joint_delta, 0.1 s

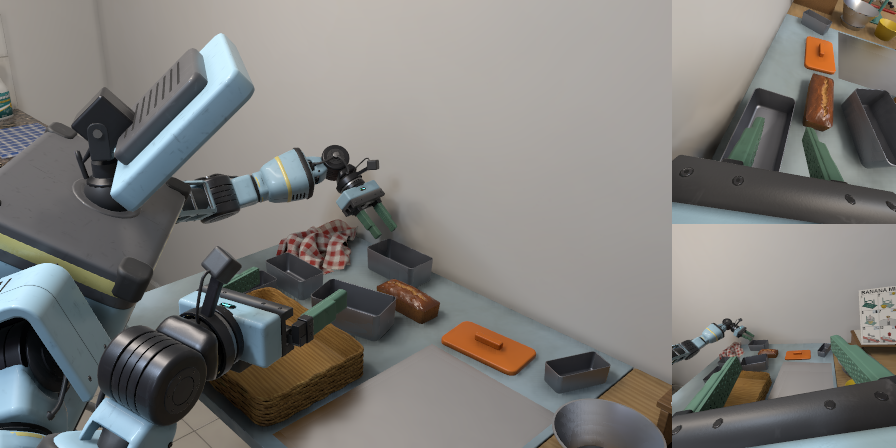R joints 50 61 27 134 -68 59 -7, 395 -263 426, 56 83 -7, 83 -56 6, 110. L joints 65 62 -13 62 -75 78 -65, 581 553 122, 56 -56 -61, -71 -71 0, 48. Torso joints 386. Base. Camera 426 -932 809, 2 91 -41, 100 -3 0

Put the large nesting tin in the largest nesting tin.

R500499501500501501499500 L622455452337465576387497 B500500500
